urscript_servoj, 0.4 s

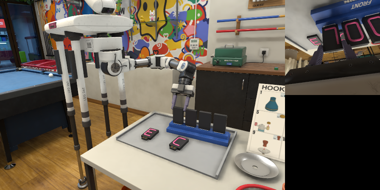R joints -83 90 90 111 63 66 -128, 686 91 130, 16 -55 -82, 96 27 0, 53. Torso joints 593. Base. Camera 1197 -616 477, -71 64 -30, 68 73 -4
servoj([-1.4517, 1.5739, 1.5779, 1.9418, 1.0974, 1.1546, -2.2335])
rq_move(132)
set_torso([0.593])
set_base([0.000, 0.000, 0.0000])

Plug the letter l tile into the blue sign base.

servoj([-1.4456, 1.5592, 1.6062, 1.9332, 1.1191, 1.1411, -2.2237])
rq_move(158)
